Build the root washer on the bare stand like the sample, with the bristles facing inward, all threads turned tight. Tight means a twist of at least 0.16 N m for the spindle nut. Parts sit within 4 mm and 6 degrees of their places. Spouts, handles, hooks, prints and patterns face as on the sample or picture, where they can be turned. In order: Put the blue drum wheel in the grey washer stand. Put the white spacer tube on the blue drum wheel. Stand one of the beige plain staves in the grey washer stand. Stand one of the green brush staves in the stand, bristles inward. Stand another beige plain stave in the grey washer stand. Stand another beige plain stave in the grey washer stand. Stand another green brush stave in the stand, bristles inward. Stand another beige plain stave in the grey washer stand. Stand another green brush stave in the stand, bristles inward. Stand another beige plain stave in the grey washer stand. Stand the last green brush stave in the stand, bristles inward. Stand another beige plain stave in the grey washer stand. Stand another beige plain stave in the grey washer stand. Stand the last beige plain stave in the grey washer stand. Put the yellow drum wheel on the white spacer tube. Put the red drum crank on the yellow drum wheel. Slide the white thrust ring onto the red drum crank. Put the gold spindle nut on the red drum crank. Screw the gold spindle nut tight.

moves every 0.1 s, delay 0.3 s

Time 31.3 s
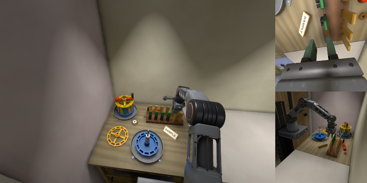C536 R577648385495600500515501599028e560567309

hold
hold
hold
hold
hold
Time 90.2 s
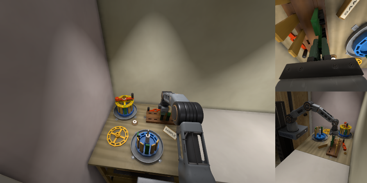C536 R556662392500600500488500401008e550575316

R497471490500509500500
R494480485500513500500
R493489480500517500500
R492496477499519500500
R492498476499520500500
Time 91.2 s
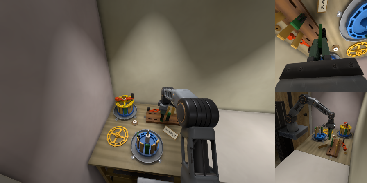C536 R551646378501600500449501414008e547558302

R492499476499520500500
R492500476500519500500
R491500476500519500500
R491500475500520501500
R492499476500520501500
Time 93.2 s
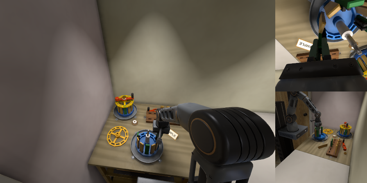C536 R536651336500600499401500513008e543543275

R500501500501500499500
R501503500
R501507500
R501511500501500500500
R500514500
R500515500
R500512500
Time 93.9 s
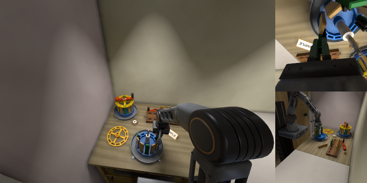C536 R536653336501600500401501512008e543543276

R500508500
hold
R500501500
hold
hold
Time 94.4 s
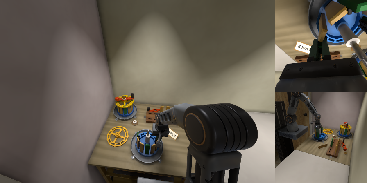C536 R536659336501600501401500512008e542545280

R500500500500500500511
hold
hold
hold
hold
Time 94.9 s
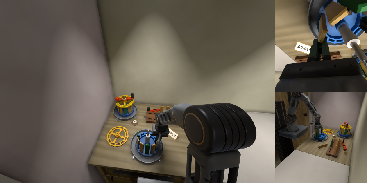C536 R536659336501600501401501512008e542545280

hold
hold
hold
R500494500
R501488500500501500509
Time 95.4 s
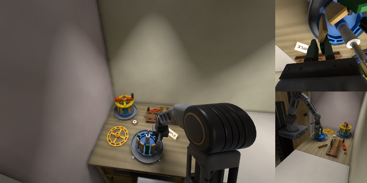C536 R536659336501600501401501512019e542545280

R501478501
R501471503500503500500
R502469508500506500500
R504473513500509500500
R506482521500513500500
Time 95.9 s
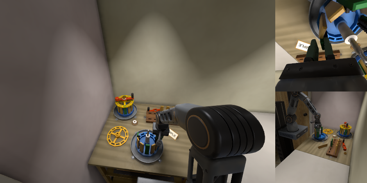C536 R537654337501600501401501513019e542544277

R508491526500516500500
R508498529499518500500
R509500531500519500500
R509500531500519500500
R509500531500519500500
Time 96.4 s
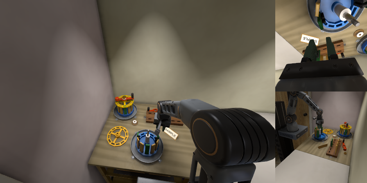C536 R539643345501600501405500532028e544543275

R509501531500519500500
R509502531500519500500
R509503531500518500500
R509504531501518500500
R509505531501519500500
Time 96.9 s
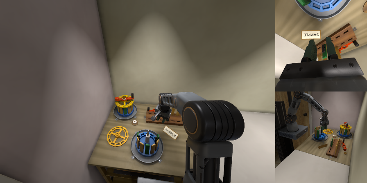C536 R544643361501600500422501562028e545549288

R509505531500519500500
R509505531500518500500
R509506531501518500500
R509506531501519500500
R509506531500519500500
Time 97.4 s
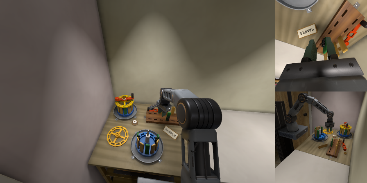C536 R548645376501600500445501583028e546558301

R509506532500519500500
R509506531500519500500
R509506530501518500500
R508507530501517500500
R507507526501515500500
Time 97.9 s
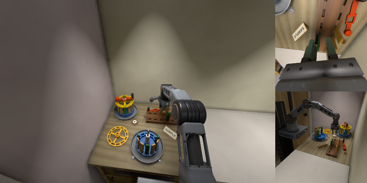C536 R553648394501600499479501598028e548571313

R506507521500512500500
R504506513500508500500
R502505507501504500500
R500502503
R500500501
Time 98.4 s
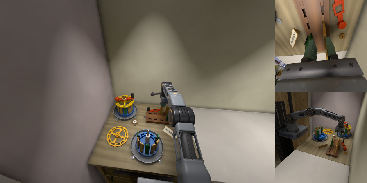C536 R557651407501600499506500600028e551592324

R500500500500500500500
R500500500
hold
R500501500
R500505500
R500510501
R500517501500500501500
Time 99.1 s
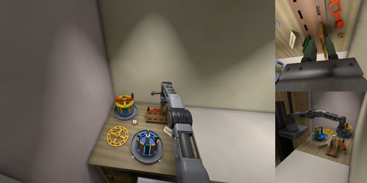C536 R558653409501600500512500599028e551596325

R500521500500500501472
R500519500
R500513500
R500507500
hold
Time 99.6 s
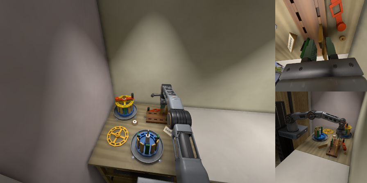C536 R558659410500600500512500599028e551598326

hold
R500496500
R500490500
R500479500
R498472498500499500500
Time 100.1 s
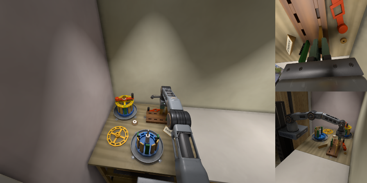C536 R558663410500600500512500599008e551599326

R494469493500496500500
R488471486500492500500
R481478478500488500500
R474487471500485500500
R470494465500484500500
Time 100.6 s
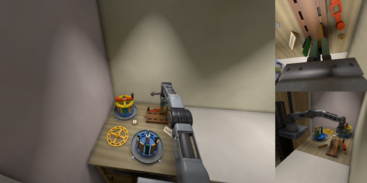C536 R557654409500600500511500599008e550593324

R467498462499482500500
R466500461499481500500
R466501462499481500500
R467500462500482500500
R467500461500482500500
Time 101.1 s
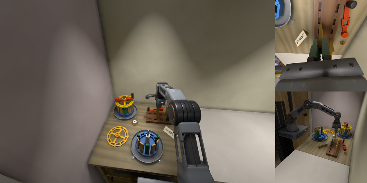C536 R543646393500600501483500598008e544570312

R466500461499481500500
R466500462499481500500
R466500462499481500500
R467500462500482500500
R469502465500483501500
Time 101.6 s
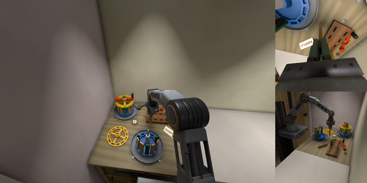C536 R527646375501600501454500589008e537556299

R472505468499484501500
R478508475499488500500
R484510482500492500500
R491510490500495500500
R497508496
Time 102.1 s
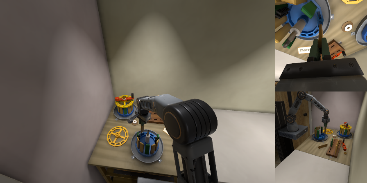C536 R509647355500600500425500566008e532550288

R500505500
hold
hold
R500500500
hold
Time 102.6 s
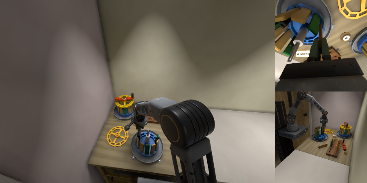C536 R504651349501600500420500560008e530550287

R500501500
R500502500
R500506500500500501500
R500510499
R500514499
R500515500
R500512500
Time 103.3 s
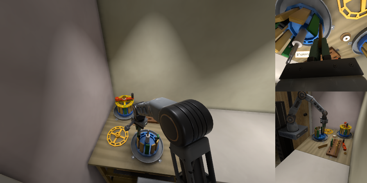C536 R504652350500600500420500560008e530550287

R500508500
R500504500
hold
hold
R500500500500499500511
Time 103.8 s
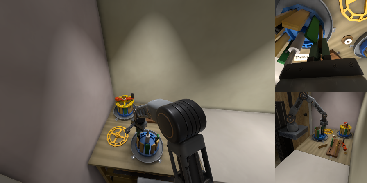C536 R504659349500600500420500560008e528552290

hold
R500500500500500500500
hold
hold
hold
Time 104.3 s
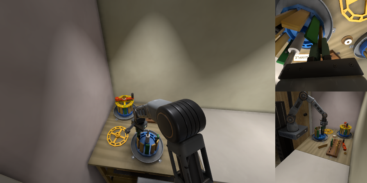C536 R504659349500600500419500559008e528553291

hold
hold
R500494500
R501487500500500500509
R502477501500501500500
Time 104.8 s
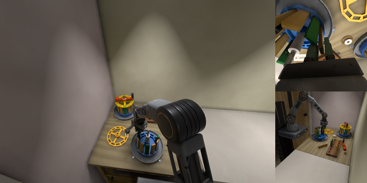C536 R504659349500600500420500560019e528553291

R505470504500503500500
R512469508500507500500
R520473513500510500500
R529484519500514500500
R536492524500517500500
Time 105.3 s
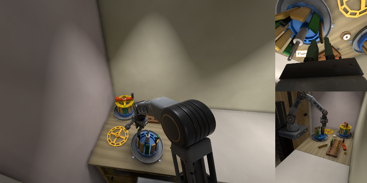C536 R505651350500600500421500561019e530550287

R540499526500518500500
R542501526500519500500
R542503526500520499500
R542505527500520499500
R542507527500519499500
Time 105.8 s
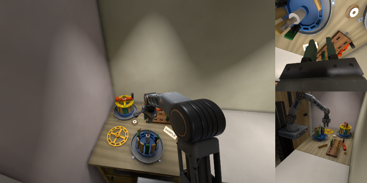C536 R523643361499600500442499581028e537550288

R542508527500519500500
R542508527500519500500
R542508527500519500500
R541509527500519499500
R540510526501518499500
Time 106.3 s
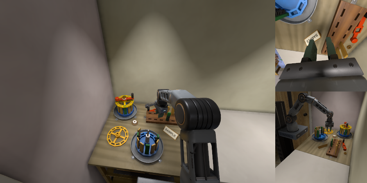C536 R545646375500600500474500597028e544556299

R534510522501516499500
R527509517500513500500
R517508511500508500500
R510506507501504500500
R504503503
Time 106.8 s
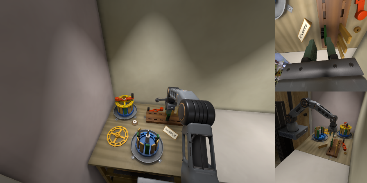C536 R565651388500600500506500600028e553567310

R501501500500501500500
hold
hold
R500504500
R499509501500499499500
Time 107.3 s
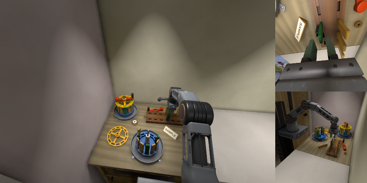C536 R569653390500600500512500599028e556571313

R499517501
R500522500500500500472
R501520499
R500513500
R499506500
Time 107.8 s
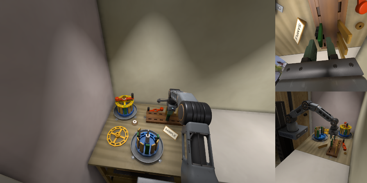C536 R569657390501600500511500599028e555573314

hold
hold
hold
R500495500
R500489500
R499478499
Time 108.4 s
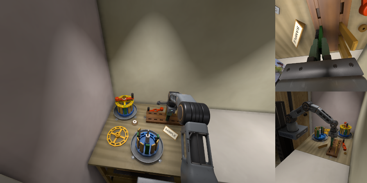C536 R569663390500600500512500599008e556575315

R497470497
R490468492
R481471486
R470480479
R461489473
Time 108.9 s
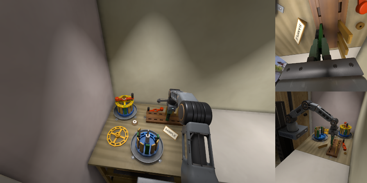C536 R568655390500600500512500599008e555571313

R456496469
R453499467
R453500466
R453501466
R455502468
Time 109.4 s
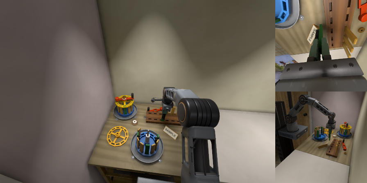C536 R554646380501600500512500599008e548559302

R458503470
R467507476
R476510482
R486511491
R494510496
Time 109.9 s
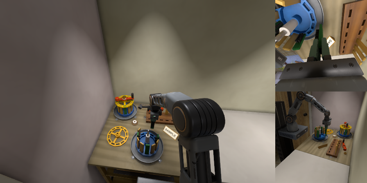C536 R530646363501600500512500599008e539551291

R499506499
R500502500
hold
hold
hold
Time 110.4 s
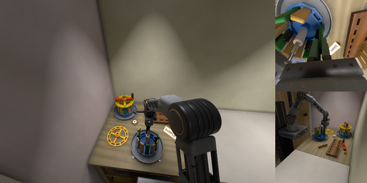C536 R521651356500600500512500599008e536551290

R500502500
R500506500
R500510500500499500500
R500514500
R500515500
R500512500
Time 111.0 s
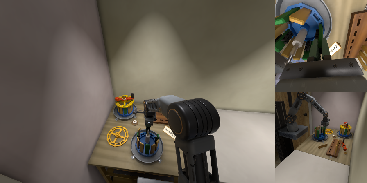C536 R521652357500600500512500599008e536551291

R500508500
R500504500
hold
hold
R500500500500500500511
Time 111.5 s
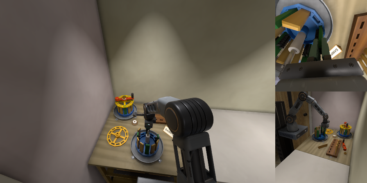C536 R521659357500600500511500599008e535553294

hold
hold
hold
hold
hold
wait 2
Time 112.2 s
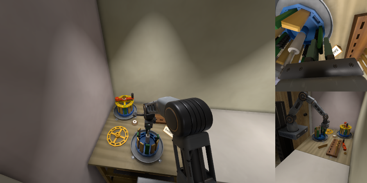C536 R521659357500600500511500599019e535553294

R500494500
R500487500500500500509
R502477502
R504471504
R511470511
R518474518
R526483528
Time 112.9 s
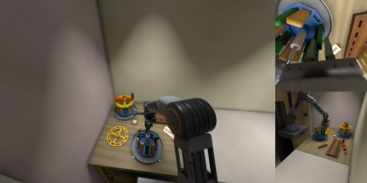C536 R521654357500600500511500599024e536552292

R532492534
R537499538
R539503539
R539506539
R538507539501501500500
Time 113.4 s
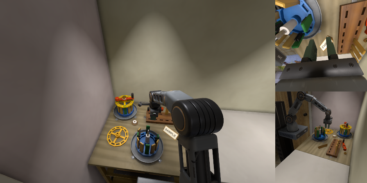C536 R531643368500600500511500599028e540553294

R538509540
R538510540
R537511539
R535511537
R530511532
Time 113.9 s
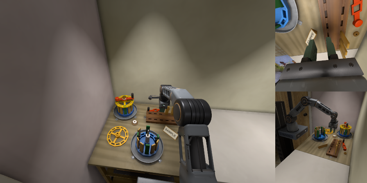C536 R552646388500600500512500599028e548566309

R524511526
R516509517
R509507509
hold
R501500501
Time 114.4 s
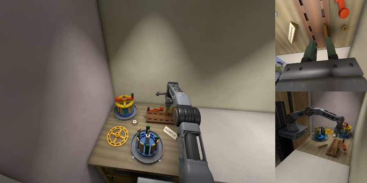C536 R569651406500600500512500599028e556590323

R500500501
hold
hold
R499504500
R499509500
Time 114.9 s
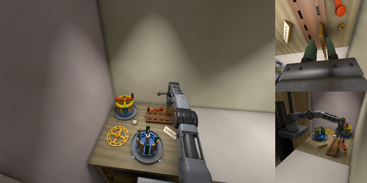C536 R571653408500600500512500599028e557596325

R499517500
R500522500500500500472
R500520500
R500513500
R500506500
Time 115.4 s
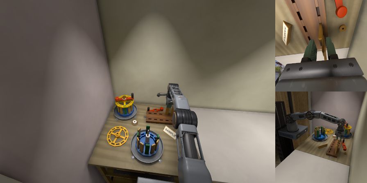C536 R571657408500600500512500599028e557597325

hold
hold
R500495500
R500488500
R499477499
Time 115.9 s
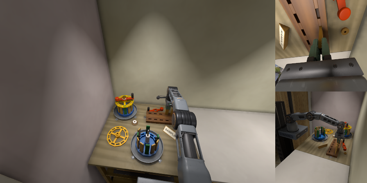C536 R571663408500600500512500599008e557599325

R498467498500499500500
R496456496
R494449494499498500500
R492445492499498500500
R491445491500497500500
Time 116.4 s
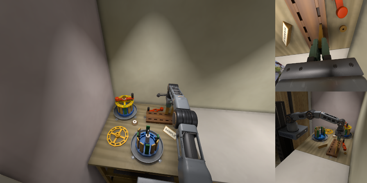C536 R570654408500600500511500599008e557595324

R487449489500497500500
R483457485500496500500
R476469479500494500500
R470479472500492500500
R463489466499491500500
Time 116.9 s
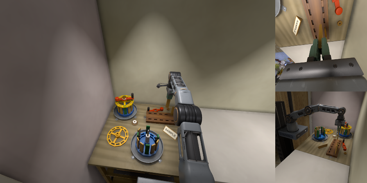C536 R566627404500600500507500600008e554583320

R460496463499491500500
R458500462500490500500
R457500461500490500500
R457500461499490500500
R458500461499490501500
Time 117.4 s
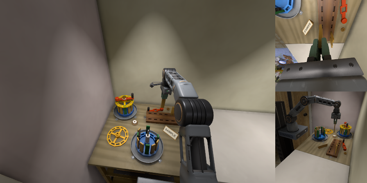C536 R549617389501600500493500600008e547561304

R458501461500490501500
R458501462500490500500
R462507467499491500500
R468514472499492500500
R478527480499494501500
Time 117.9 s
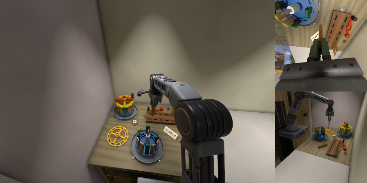C536 R529617371501600501477500597008e539548287

R486538487500495501500
R494548495
R498552499500498500500
R500547500
R500538500
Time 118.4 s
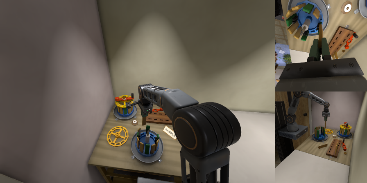C536 R512628356500600500462500593008e536546281

R501526500
R501516500
R500507500
hold
hold
